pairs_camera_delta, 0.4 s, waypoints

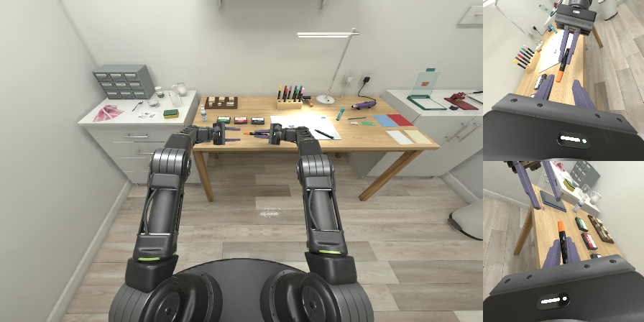R 91 -158 946, -76 -12 64, 11 -99 -5, 15. L -22 -149 908, 80 -8 60, 0 99 13, 44. Camera 682, 0 -67 -74

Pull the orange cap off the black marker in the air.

R: position x=-2 y=+5 z=-4 rotation rx=+4.6 ry=-2.6 rz=-6.6 grip=-15 | L: position x=+4 y=+1 z=+1
